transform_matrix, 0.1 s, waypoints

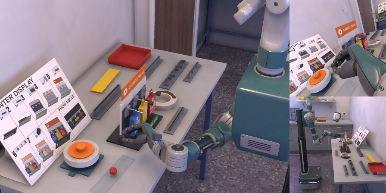R 491 -8 920, 91 14 -38, 27 -91 32, 7, tips 15 36 124, 23 58 126, 6 58 125, -10 43 55, -22 42 51. Base. Camera -71 1083 1893, 34 -76 -55, -91 -41 0
matrix: 0.298 0.272 0.915 0.491 0.392 -0.909 0.142 -0.008 0.870 0.316 -0.378 0.920; gripper: 0.007; thumb: 0.015 0.036 0.124; index: 0.023 0.058 0.126; middle: 0.006 0.058 0.125; ring: -0.010 0.043 0.055; little: -0.022 0.042 0.051
base: 0.000 0.000 0.000

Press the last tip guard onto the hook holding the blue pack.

matrix: 0.231 0.059 0.971 0.461 0.157 -0.987 0.023 -0.093 0.960 0.147 -0.237 0.923; gripper: 0.000; thumb: 0.016 0.049 0.120; index: 0.022 0.051 0.123; middle: 0.006 0.051 0.122; ring: -0.011 0.043 0.055
